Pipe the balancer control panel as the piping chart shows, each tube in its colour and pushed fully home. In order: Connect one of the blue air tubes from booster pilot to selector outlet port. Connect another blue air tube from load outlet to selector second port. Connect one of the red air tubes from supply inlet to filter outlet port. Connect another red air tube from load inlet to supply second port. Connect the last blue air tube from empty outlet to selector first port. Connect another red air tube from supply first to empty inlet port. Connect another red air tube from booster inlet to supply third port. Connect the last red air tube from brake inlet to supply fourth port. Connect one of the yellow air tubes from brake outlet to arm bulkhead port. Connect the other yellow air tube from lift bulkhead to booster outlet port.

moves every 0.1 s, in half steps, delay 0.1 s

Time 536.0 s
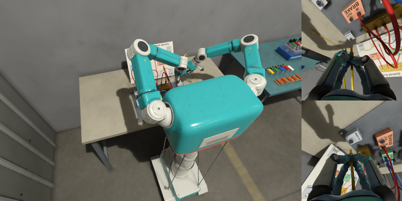C552 R571731504464593511417473452004t500491622i508500623m500508622r490500622e650648477 L556711472508584554420538453000t500502620i506500623m500488621r488500621e491629429

R470534507489512488500t499523482m498466468 L507608498526446498500t500485489i471500475m500524483r524500483e576596538
R473538504492510491500t499523482m498466468 L505608497525448500500e583604528
R478540503496508494500t499523482m498466468 L506608496525450502500e587612517
R485534501497504497500t499523482m498466468e477518501 L503588497518464502500t500483486i467500471m500528479r527500479e563592506
R494520500t499523482m498466468 L502554501510484501500t500481484i465500466m500531475r530500476
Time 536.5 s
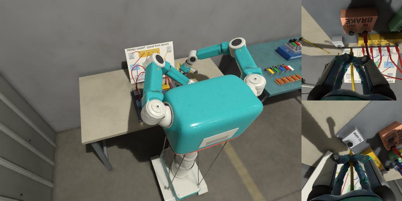C552 R564742506471596506411476461004t500491622i508500623m500508622r490500622e638655479 L557741472480571568447550432000t500502620i506500623m500488621r488500621e511656435

R496508499t499523482m498466468 L499524502t500480483i464500464m500532473r531500474
Rt499523482m498466468 L498506499t500485488i470500474m500525482r525500482
Rt499523482m498466468 Lt500486490i471500477m500523484r523500484
Rt499523482m498466468
Rt499523482m498466468
R502500501499500497500t499523482m498466468 L503500497497500501500i471500476m500524484
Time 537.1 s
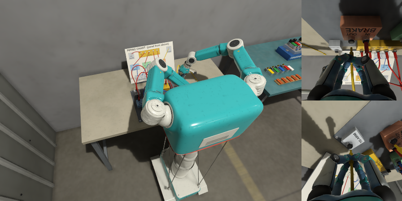C552 R564743506471596507411476461004t500491622i508500623m500508622r490500622e637656479 L557743472479570568448551432000t500502620i506500623m500488621r488500621e512659435

R502504501499500496500t499523482m498466468 L504502495492500504500
R502506501500500494500t499523482m498466468 L504506493491500503500
R502508501t499523482m498466468 L503506497
R501508498t499523482m498466468 L501508496
R501510498t499523482m498466468 L501508498
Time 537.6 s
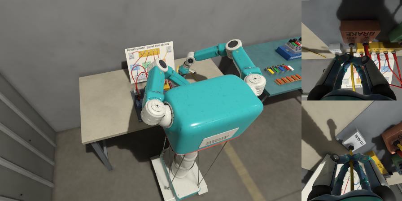C552 R564746506475597506410479461004t500491622i508500623m500508622r490500622e635657479 L557745471478573565447547429000t500501620i506500623m500488621r488500621e513660435

R501508498t499523482m498466468 L501508498e498518499
R501508498t499523482m498466468 L501508498e492524499
R501508498t499523482m498466468 L501510498t500485488i469500474m500525482r525500482e490526499
R503512499t499523482m498466468 L501510498e496520499
R503514499t499523482m498466468 L501514498t500482486i467500470m500528478r528500479
